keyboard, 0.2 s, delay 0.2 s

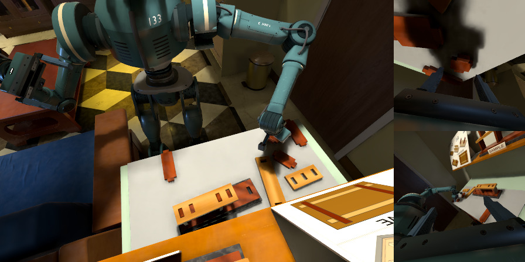R -396 299 375, 95 22 -22, -29 41 -86, 110. L 300 656 429, 43 84 34, -62 0 79, 72. Base. Camera 705, -6 82 57, 100 7 0

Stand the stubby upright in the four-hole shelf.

L> f8
